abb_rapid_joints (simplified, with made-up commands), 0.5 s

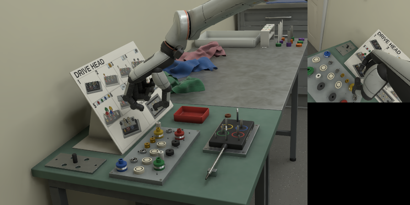R joints 36 23 91 20 45 -66, 650 -319 121, 0 0 -100, 100 -4 0, 13, tips 24 42 154, 25 91 157, 9 62 105, -14 57 94, -30 56 85. Torso joints 429. Base. Camera 444 875 599, 15 -93 -35, -99 -12 -9
MoveAbsJ [36.1,22.7,90.7,20.0,45.3,-65.8], v10, fine, tool0;
g_MoveTo 12.8;
Set_thumb [24.3,42.4,154.4];
Set_index [24.8,91.3,156.6];
Set_middle [9.0,61.7,105.4];
Set_ring [-14.2,57.1,93.8];
Set_little [-29.9,55.8,84.7];
Set_torso [428.6];
Set_base [0.0,0.0,0.0];

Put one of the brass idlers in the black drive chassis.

MoveAbsJ [36.2,22.4,90.5,19.4,46.0,-65.5], v150, fine, tool0;
g_MoveTo 13.3;
Set_thumb [24.9,41.8,154.7];
Set_index [24.6,91.4,156.7];
Set_middle [9.0,61.6,105.4];
Set_ring [-14.3,57.1,94.1];
Set_little [-29.4,55.8,84.6];
Set_torso [377.9];
Set_base [-0.1,-0.1,0.0];
